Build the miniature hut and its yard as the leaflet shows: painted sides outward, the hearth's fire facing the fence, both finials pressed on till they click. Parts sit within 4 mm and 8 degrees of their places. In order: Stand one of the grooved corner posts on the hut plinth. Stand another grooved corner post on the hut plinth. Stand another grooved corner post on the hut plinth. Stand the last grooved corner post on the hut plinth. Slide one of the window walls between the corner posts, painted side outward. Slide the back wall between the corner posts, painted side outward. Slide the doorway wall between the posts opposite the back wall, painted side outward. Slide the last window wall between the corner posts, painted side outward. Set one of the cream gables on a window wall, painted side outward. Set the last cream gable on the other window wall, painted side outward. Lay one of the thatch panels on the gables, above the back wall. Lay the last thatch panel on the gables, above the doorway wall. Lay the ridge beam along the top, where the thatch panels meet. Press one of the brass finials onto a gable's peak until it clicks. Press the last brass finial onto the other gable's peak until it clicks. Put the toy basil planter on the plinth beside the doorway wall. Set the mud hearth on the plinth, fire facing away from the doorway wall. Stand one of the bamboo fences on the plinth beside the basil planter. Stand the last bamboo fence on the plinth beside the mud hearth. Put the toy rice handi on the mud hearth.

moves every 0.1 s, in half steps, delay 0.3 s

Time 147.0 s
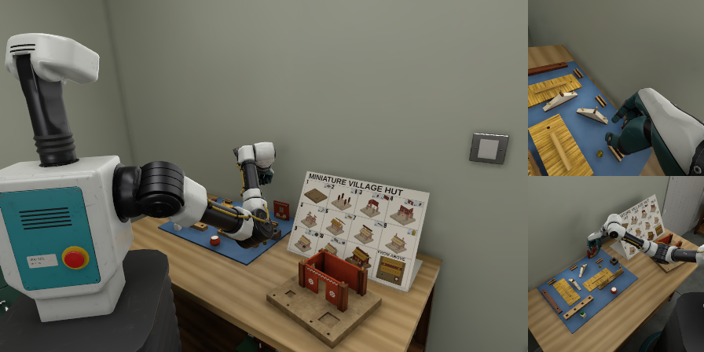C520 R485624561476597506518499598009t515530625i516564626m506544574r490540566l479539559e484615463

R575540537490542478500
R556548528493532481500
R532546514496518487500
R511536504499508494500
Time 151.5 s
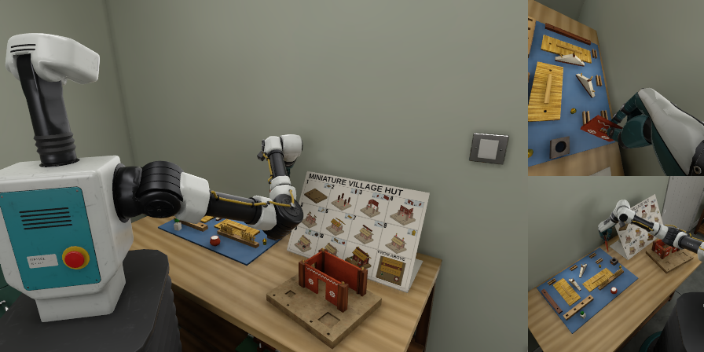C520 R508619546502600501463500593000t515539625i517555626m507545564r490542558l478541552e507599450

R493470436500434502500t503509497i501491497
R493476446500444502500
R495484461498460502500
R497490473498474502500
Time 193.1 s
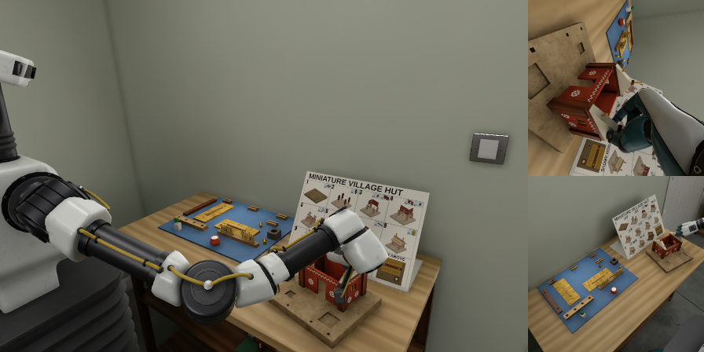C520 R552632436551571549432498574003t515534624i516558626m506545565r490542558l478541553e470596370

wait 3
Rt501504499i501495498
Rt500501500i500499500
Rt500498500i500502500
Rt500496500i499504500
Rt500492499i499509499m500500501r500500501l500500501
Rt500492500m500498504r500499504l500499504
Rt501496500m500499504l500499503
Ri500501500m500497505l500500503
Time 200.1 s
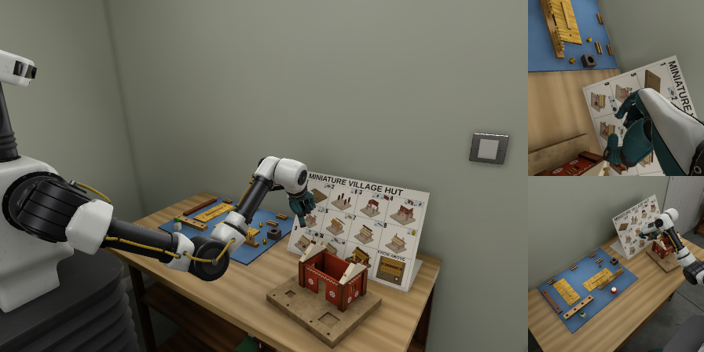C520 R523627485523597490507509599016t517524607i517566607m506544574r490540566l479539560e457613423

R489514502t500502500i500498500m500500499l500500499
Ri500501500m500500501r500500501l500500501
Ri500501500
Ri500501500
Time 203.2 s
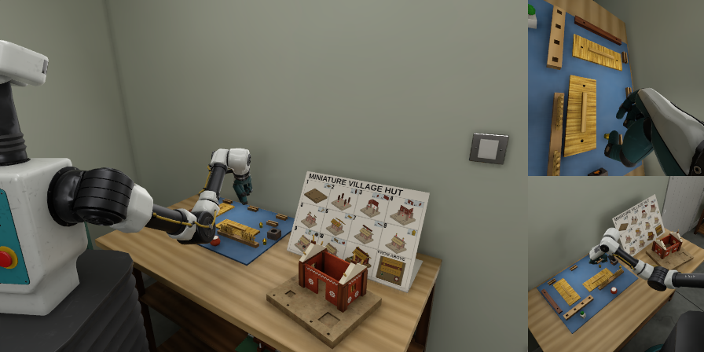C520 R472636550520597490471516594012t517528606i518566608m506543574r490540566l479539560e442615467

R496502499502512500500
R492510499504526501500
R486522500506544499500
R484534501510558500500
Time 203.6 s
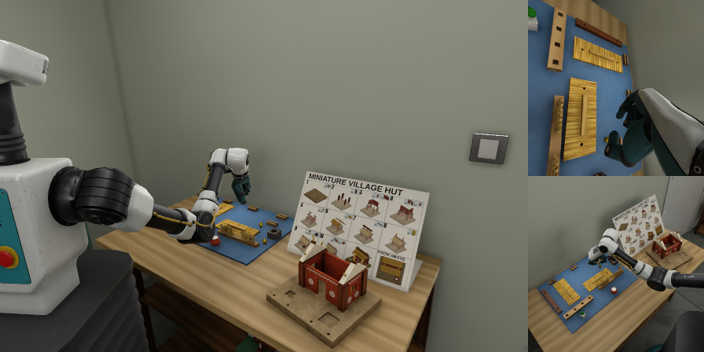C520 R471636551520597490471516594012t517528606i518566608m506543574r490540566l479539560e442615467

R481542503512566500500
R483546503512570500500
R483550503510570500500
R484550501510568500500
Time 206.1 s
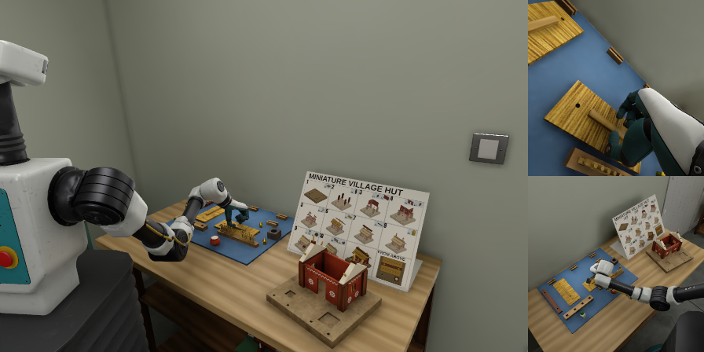C520 R464662553509599490563502578012t517528606i518566608m506543574r490540566l479539560e422627462

Rt500505500i500495500
hold
Rt501504500
Rt501497500i501495500
hold
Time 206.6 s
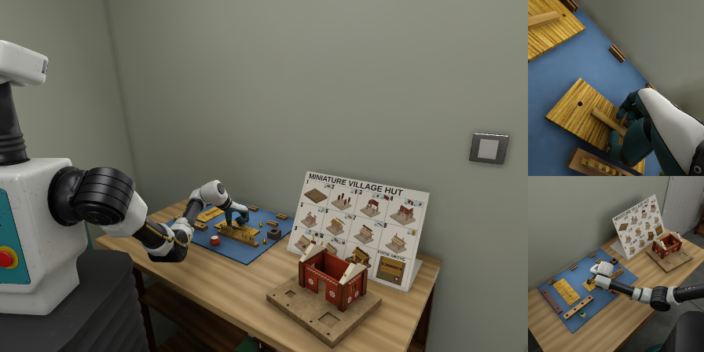C520 R464664553509599490563502578011t517529606i518565608m506543574r490540566l479539560e422627462

Ri501495500
Ri500495500
Ri500495500
Ri500495500
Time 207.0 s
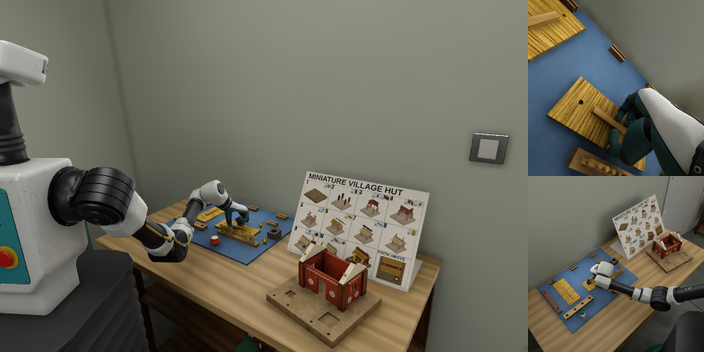C520 R464664553509599490563502578007t518530606i519559608m506543574r490540566l479539560e422627462

R498498498t500501500i500500499
Rt500504499i501498498m500500498r500500498l500500499
Rt500505498i501497497m500500497r500500497l500500497
Rl501500497
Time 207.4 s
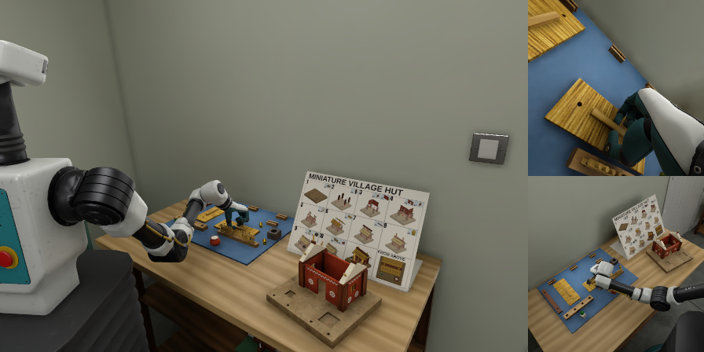C520 R464664553509599490563502578006t518528606i519554608m506543574r490540566l479539560e422627462

Rt500504498i500495498m500500497r500500497
Rm500500497r500500497l501501497
Ri501495498m500500497
Rm500500497r500500497l500500498
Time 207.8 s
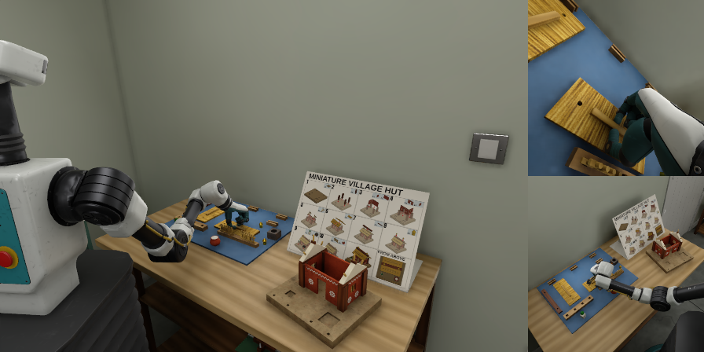C520 R464664553509599490563502578003t518531606i519554607m506544572r490540564l479539558e422627462

R498494498m500500497r500500497l500500498
R500480498
R505462495500500502500t500502498m500500497r500501498l500501498
R520442481497500504500
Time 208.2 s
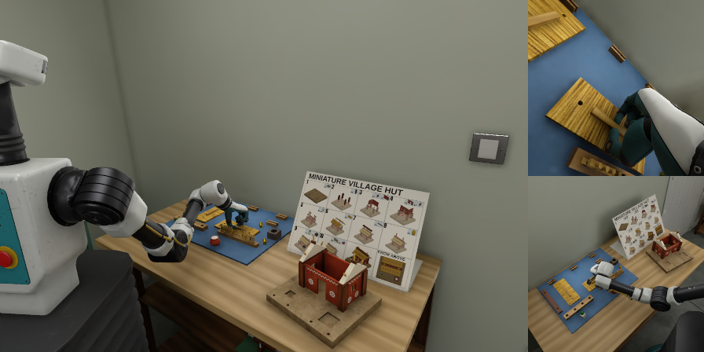C520 R464664553509599490563502578002t518532607i519555608m506544568r490540561l479540555e422627462

R536430466495502505500
R556428449493504507500m500501498r500501499l500501499
R569434439490504508500
R577440430490504508500
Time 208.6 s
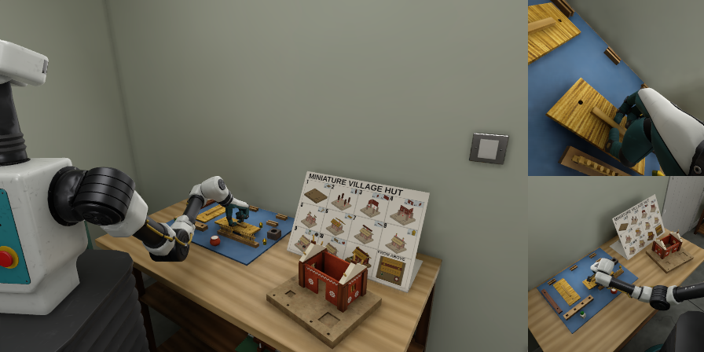C520 R466658551508599490563503578002t518532606i519555608m506544565r490540558l479540552e424627462

R579444429488504510500r499501499l500501499
R580450427488504510500
R582454425488504510500
R582458423488504510500r500501499
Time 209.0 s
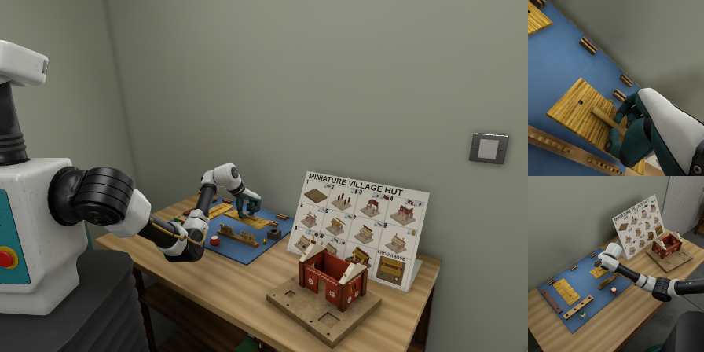C520 R479646540503599484564510576003t518532606i519555608m506545563r490541557l478541552e437626459

R584460423488504510500
R582462423488504512500
R583464421490504512500
R583466419490504510500
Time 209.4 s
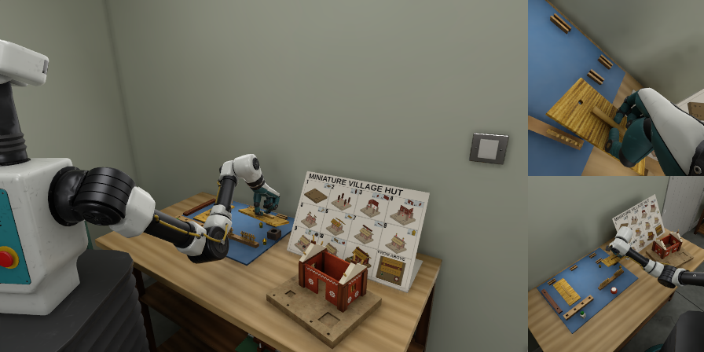C520 R495637525495597477565521573003t518532606i519555608m506545563r490542556l478542551e455621452

R581468419488506510500
R581470419488506510500
R583472417488504510500
R581476417488504510500
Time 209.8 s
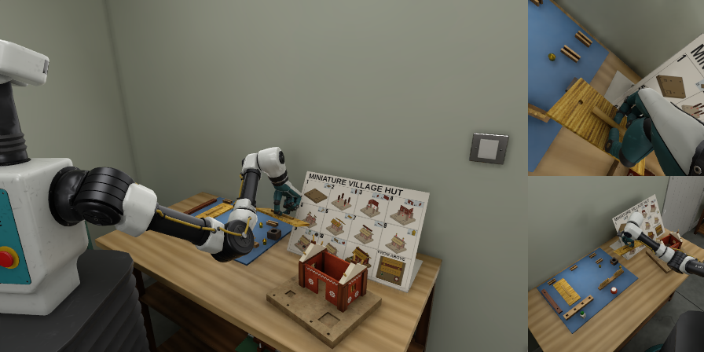C520 R512631509487594469565532569003t518532606i519555608m506545563r490543556l478542551e473612440

R581478417490504510500
R580482414490504510500t500501499i501494496
R578486412488504510500
R575492407488506510500
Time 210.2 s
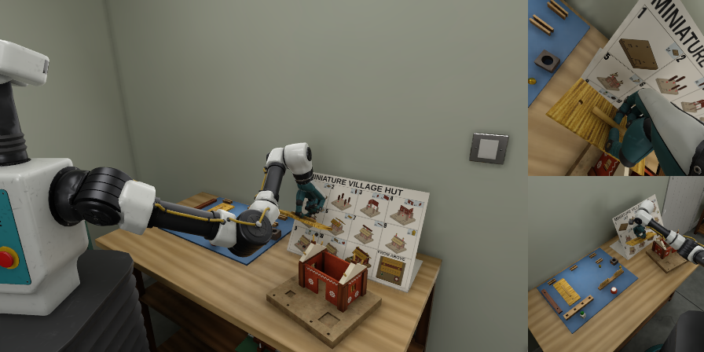C520 R528626493479590462565542564003t518532606i519555608m506545563r490543556l478542551e485600430

R569498406488504510500
R554510412488504508500
R536522421491502507500
R514528444493502503500
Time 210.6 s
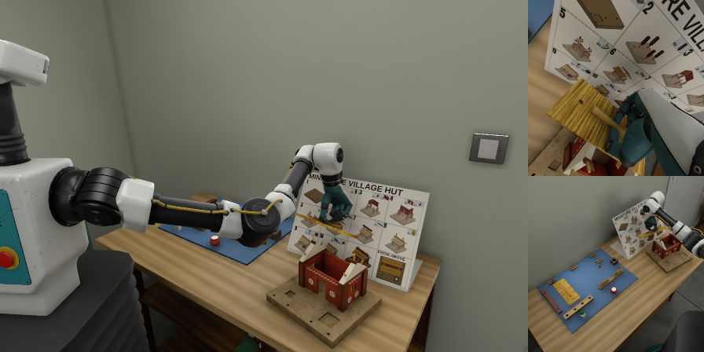C520 R545624475470585456563552558003t518532606i519555608m506545563r490543556l478542551e489591427

R498526465
R489514484
R491502492
hold
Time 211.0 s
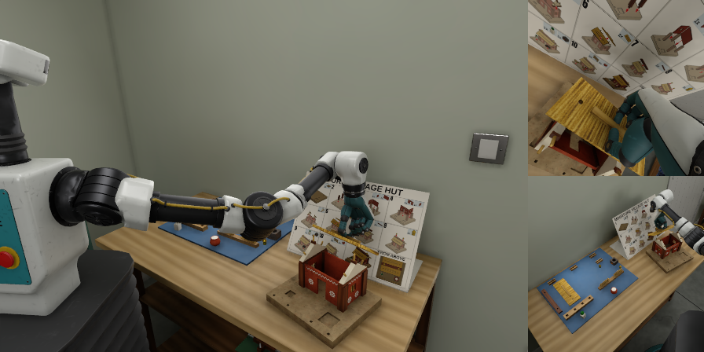C520 R553628460465580452561559553003t518532606i519555608m506545563r490543556l478542551e491588425

hold
hold
hold
R492498497
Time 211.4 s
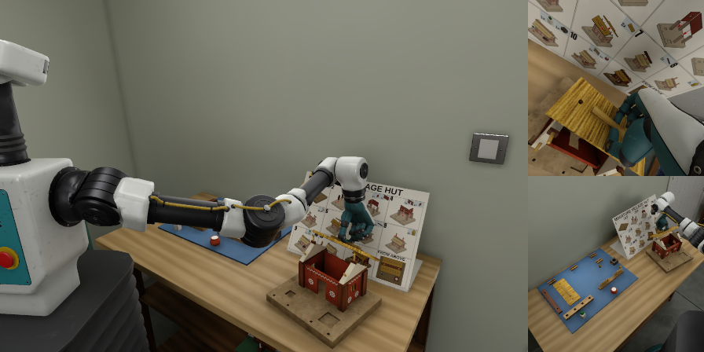C520 R553630458465580452561559553003t518532606i519555608m506545563r490543556l478542551e492588420

R490498496
hold
hold
hold
R500484500
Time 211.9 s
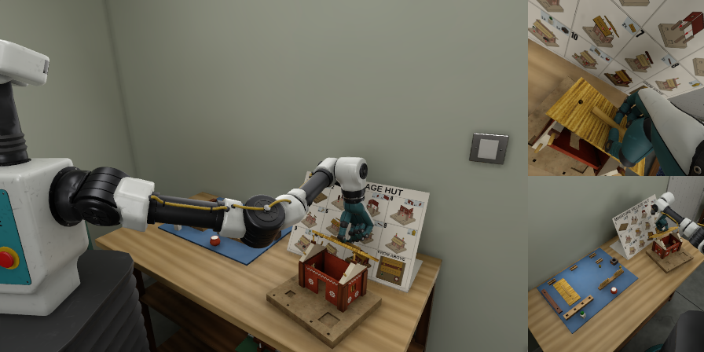C520 R552631459465580452561559553003t518532606i519555608m506545563r490543556l478542551e492588419

R503474505
R499472504
R494478499
R493484495
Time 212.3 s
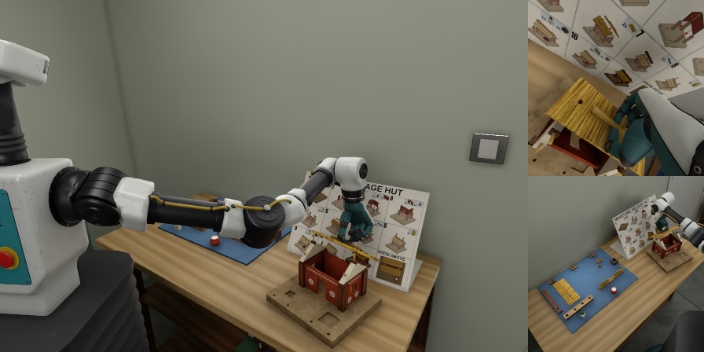C520 R553630458465580452561559553003t518532606i519555608m506545563r490543556l478542551e492588420

hold
hold
hold
hold
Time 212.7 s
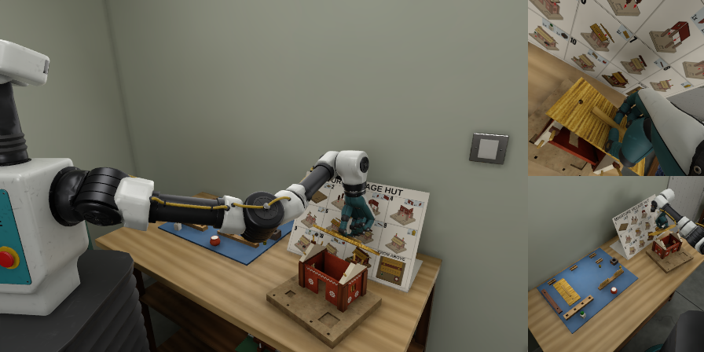C520 R553626459465580452561559553003t518532606i519555608m506545563r490543556l478542551e492587424

R494486497e499490506
R495468495502500500500e497474508
R495450495t499501499i501493496e496458511
R492442497e493452515
R492442497e493450519
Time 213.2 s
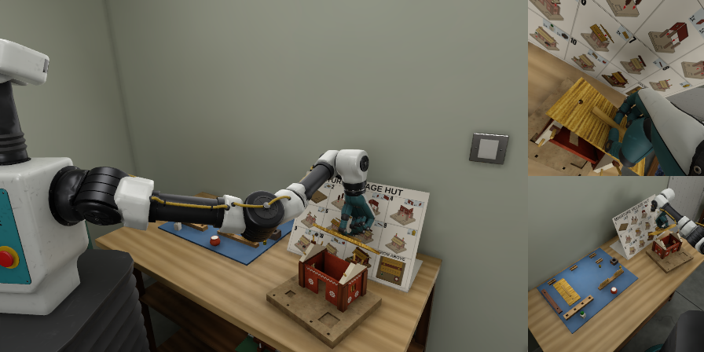C520 R553625459465580452561559553003t518532606i519555608m506545563r490543556l478542551e491587424

R492448497e493452517
R494462497e493456515
R494480497498500500500e494470511
hold
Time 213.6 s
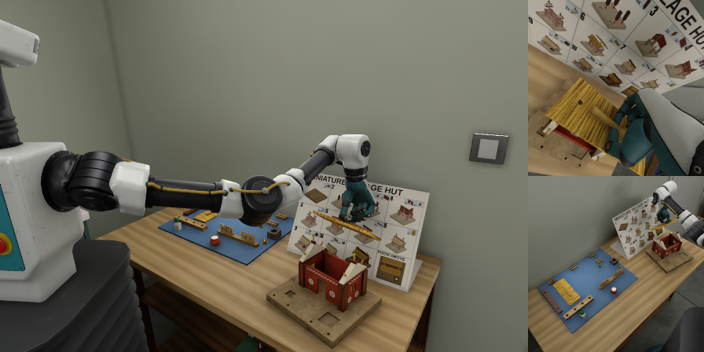C520 R553614459465581452561558554003t518531607i519554608m506545563r490543556l478542551e491577425

hold
hold
hold
hold
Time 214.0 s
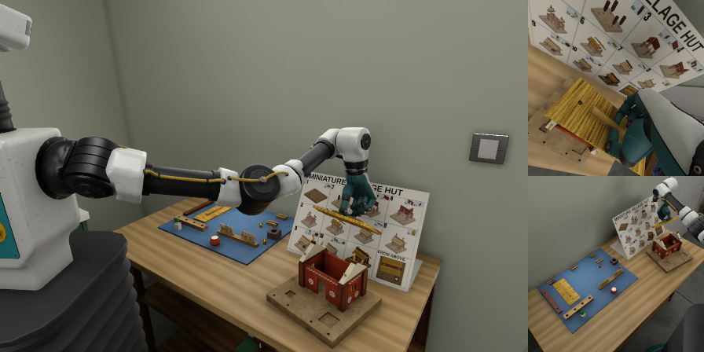C520 R553610459465580452561559553003t518531607i519554608m506545563r490543556l478542551e490571427

R494508497502498498500
R494526497
R496550497504498499500
R496564499506498499500
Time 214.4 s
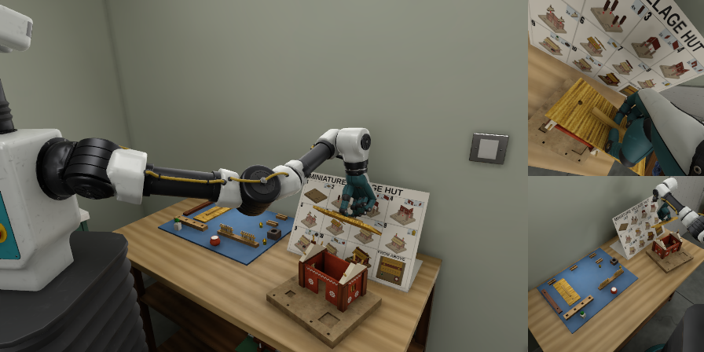C520 R553611459465580452561559553003t518531607i519554608m506545563r490543556l478542551e490571427

R494566497506498499500
R491556494504498499500
R489538492502498498500
R487524492
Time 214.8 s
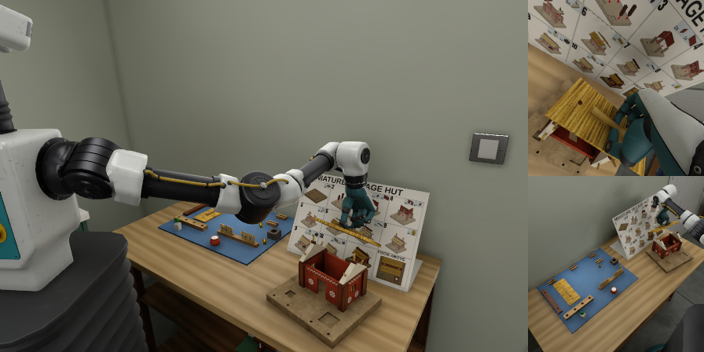C520 R553622459466582453560557556003t518531607i519554608m506545563r490543556l478542551e490574424

hold
R492500497
hold
hold
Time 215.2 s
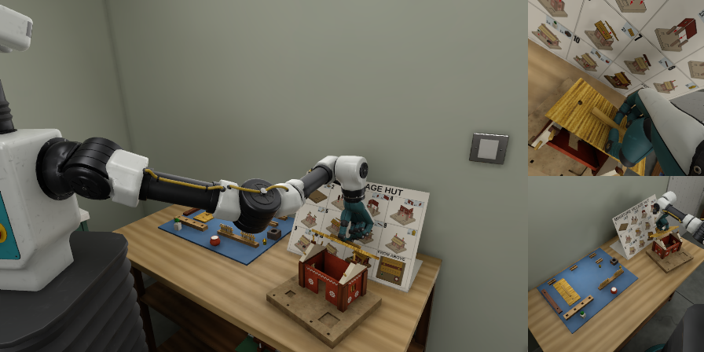C520 R552630458467582454560556557003t518531607i519554608m506545563r490543556l478542551e490577419

R493506495500502498500
R489514492500504498500
R489510492
R493500495
hold
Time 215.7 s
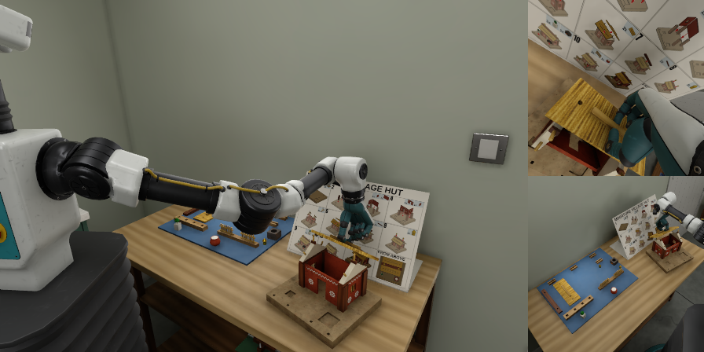C520 R552631458467583454560556557003t518531607i519554608m506545563r490543556l478542551e490578417

hold
hold
hold
R496494497
hold
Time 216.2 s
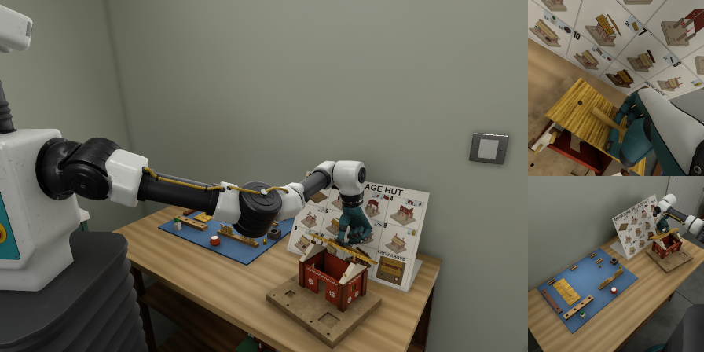C520 R551633458467583455561555556003t518531607i519554608m506545563r490543556l478542551e490578415

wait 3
R492496499498500502500
R492498497
R490500496
R491502494
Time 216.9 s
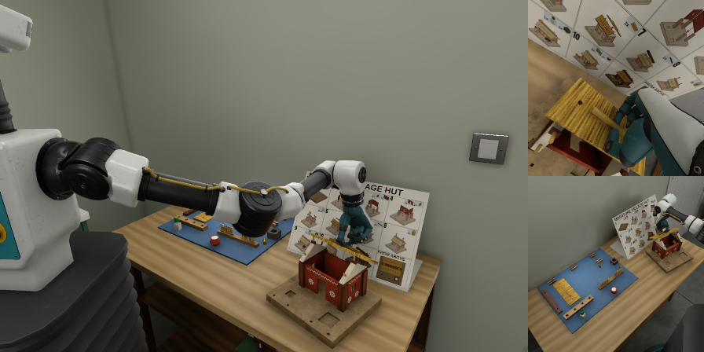C520 R552632458467583455561555556003t518531607i519554608m506545563r490543556l478542551e490578415

R491504492
R491504492
R491504494
R491502494
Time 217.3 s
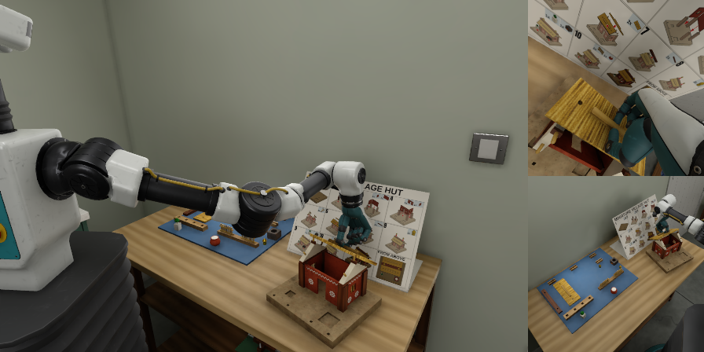C520 R551633458466582454561557556003t518531607i519554608m506545563r490543556l478542551e490578416

R489504494
R491502494
hold
hold
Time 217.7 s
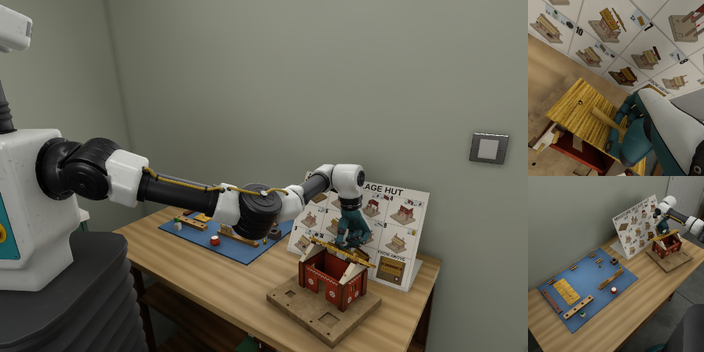C520 R550635457466582454561556556003t518531607i519554608m506545563r490543556l478542551e490578413

Ri501495497
Rt500501500i500498499
Rt500499500i500501500
Rt500496501i500503500
Rt500494501i500505500
Rt499493500i498512500m500499505r500500503l501498503
Rt499496499i498509500m500498507r500499503l501497504
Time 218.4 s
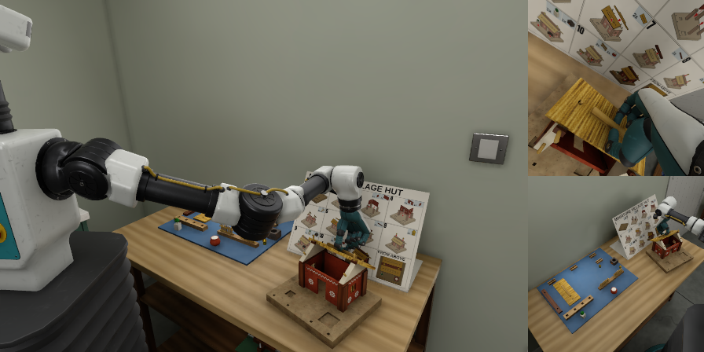C520 R550636456466582454561556556004t518531607i519555608m506545563r490543556l478542551e490578412

Rt499498499m500498508r500498507l500499504
Rt500502500m500500506r500499504l500499502
Rt500504500m500501504r500499503l500500502
Rr500500502
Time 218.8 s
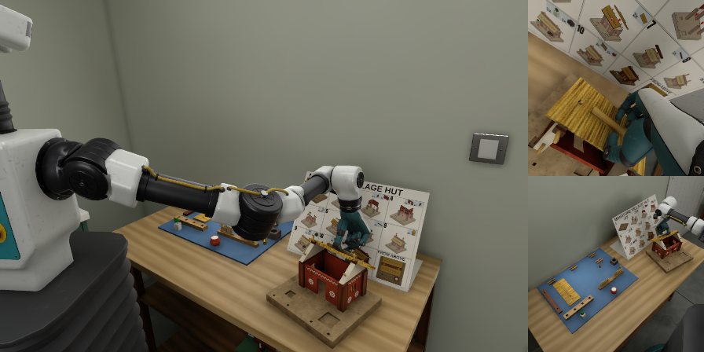C520 R550636456466582454561557556015t517524607i518565608m506543567r490542558l479540553e490578412

Rr500500502l500500502
Rm500500501r500500502
Rr500500502l500500502
R498488502r500500502
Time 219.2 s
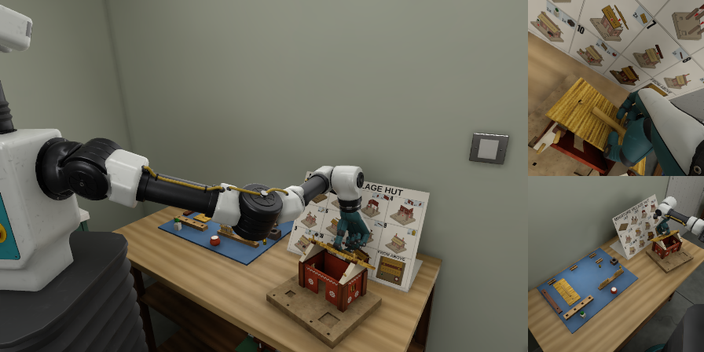C520 R550636456466582454561557556013t517527607i517566608m506543573r490541563l478540556e490578412

R505476507
R498468524502494500500l501500501
R478468545506484499500
R456474563511474498500
R436480576515466496500l500499501
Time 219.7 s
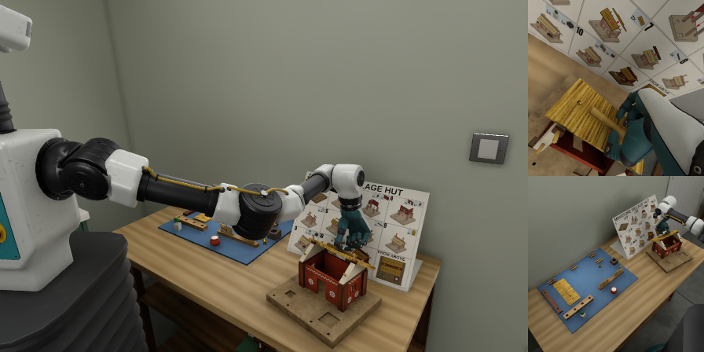C520 R551634457466582454561556556012t517528607i517566608m506543574r490541566l478540558e490578414

R420488588517460497500
R414492588517458497500
R411498590519458497500
R414500588519458497500
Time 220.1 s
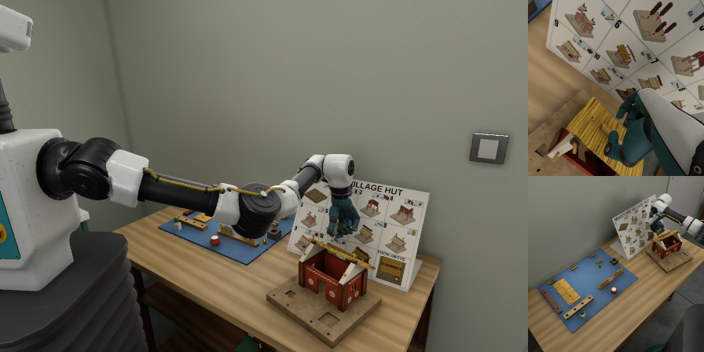C520 R544629469474585455552552568012t517528607i517566608m506543574r490541566l479539559e489579415

R412502586519456497500
R412502586517456497500
R412502584517458497500
R412504586517458497500
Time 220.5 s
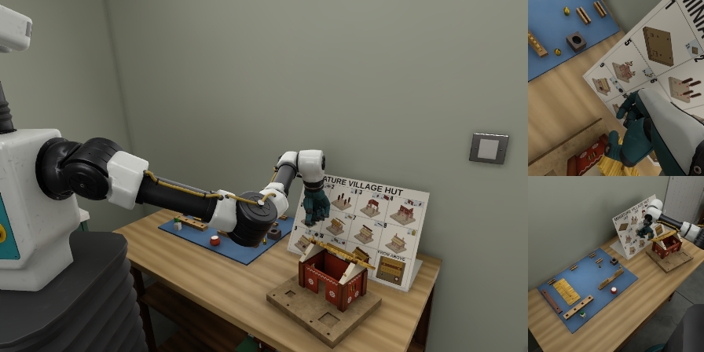C520 R528629487490591460530541586012t517528607i517566608m506543574r490541566l478539560e486585417

R412506584517458497500
R412506584519458497500
R411506582519456497500
R413506580517456497500
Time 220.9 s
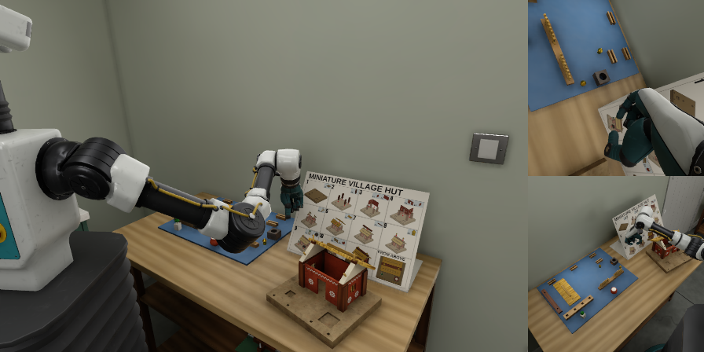C520 R512631505503595470504530595012t517528607i517566608m506543574r490541566l478539560e478595426

R411508580517458497500
R413508582517458497500
R411510582519458497500
R413508580519458497500
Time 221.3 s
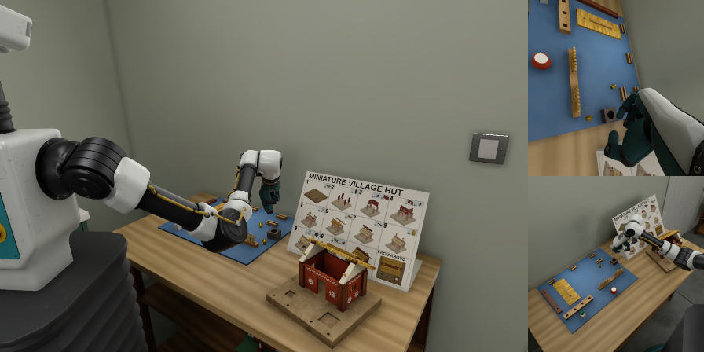C520 R495633522512598483475519595012t517528607i517566608m506543574r490541566l478539560e466603439

R413510578519458497500
R415510579517458495500
R418510575517460497500
R426508566515464496500
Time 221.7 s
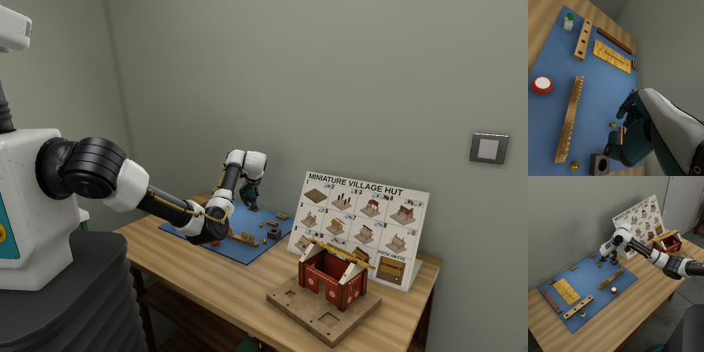C520 R478635540516599499449509585012t517528607i517566608m506543574r490541566l478539560e453605451

R442506551513472498500
R460504534509480497500
R477502518506490499500
hold
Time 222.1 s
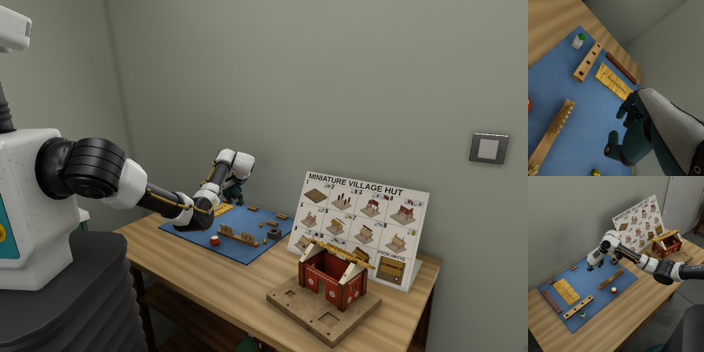C520 R462638556516598515427502569012t517528607i517566608m506543574r490541566l478539560e442601463

hold
R498496498500500500500
hold
hold
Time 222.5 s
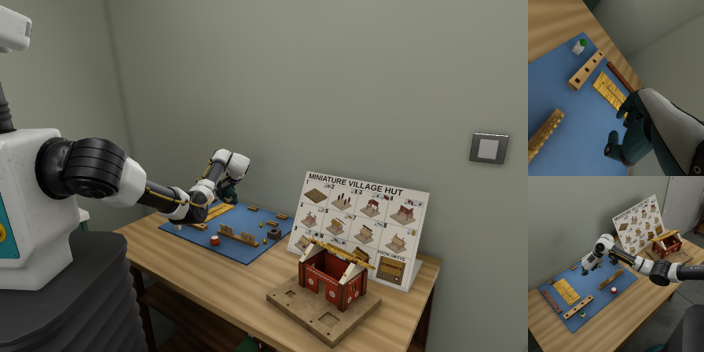C520 R456639561516597520421500562012t517528607i517566608m506543574r490541566l478539560e439599466

hold
hold
R499496496
R499498496
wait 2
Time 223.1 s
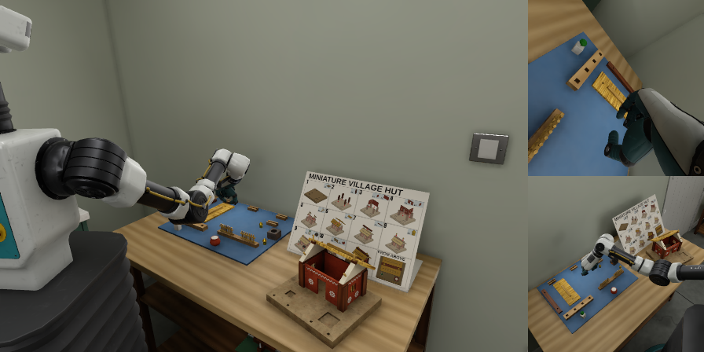C520 R456639561516597520421500562012t517528607i517566608m506543574r490541566l478539560e439599466

R498496498
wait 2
B505504501
B515512501
B525520501
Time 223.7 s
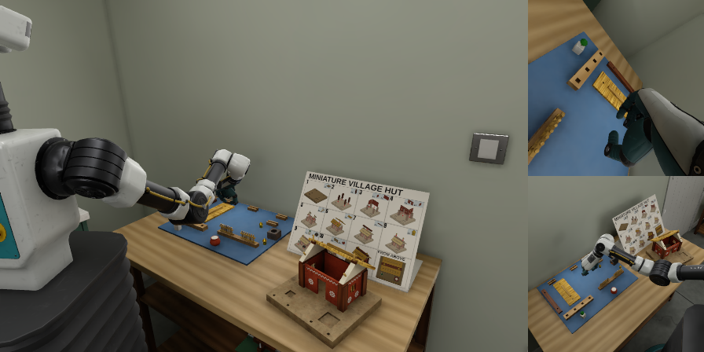C520 R456639561516597520421500562012t517528607i517566608m506543574r490541566l478539560e439599466

B533526501
B538530501
B541532501
B539531501
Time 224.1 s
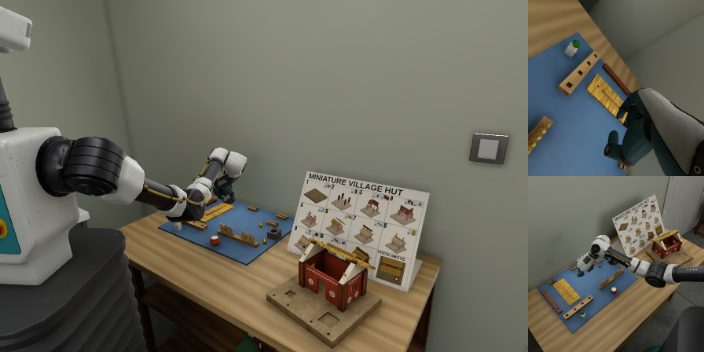C520 R451639568515597521421499562012t517528607i517566608m506543574r490541566l478539560e435599473

B535528501
B528523500
B520515500
B510507500
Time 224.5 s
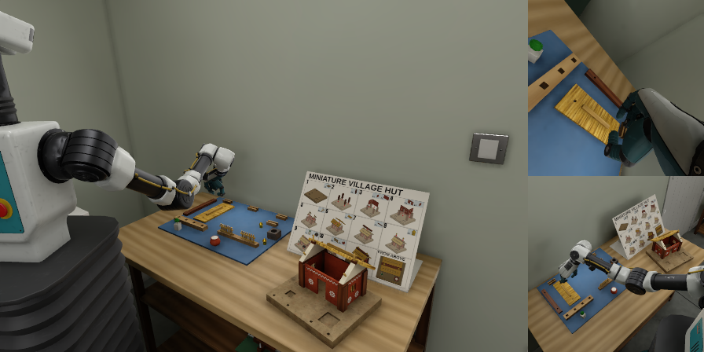C520 R439640589516597520421500561012t517528607i517566608m506543574r490541566l478539560e423599491

hold
hold
hold
hold
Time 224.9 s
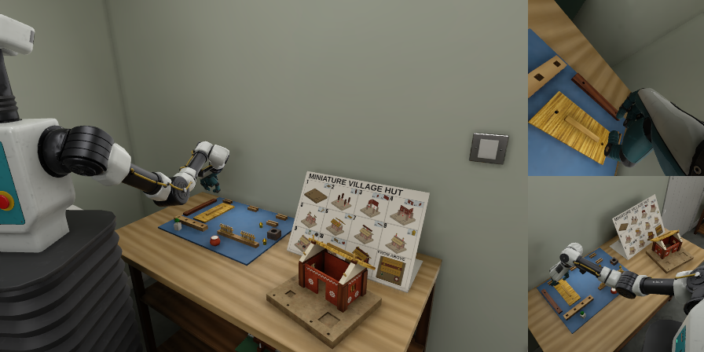C520 R434639596516597520421500561012t517528607i517566608m506543574r490541566l478539560e418600500

hold
hold
hold
hold
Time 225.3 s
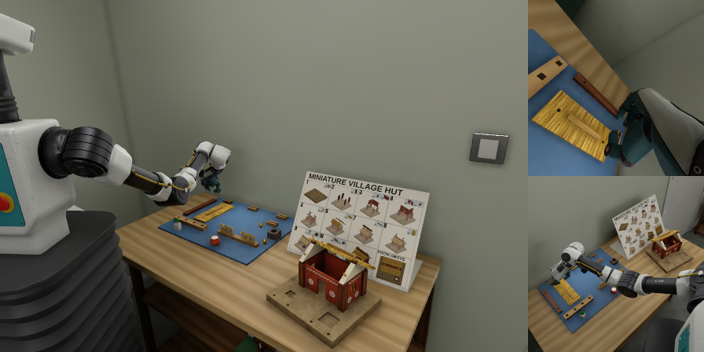C520 R435639595515597520421500561012t517528607i517566608m506543574r490541566l478539560e418599500

hold
hold
hold
R496504499e502506502
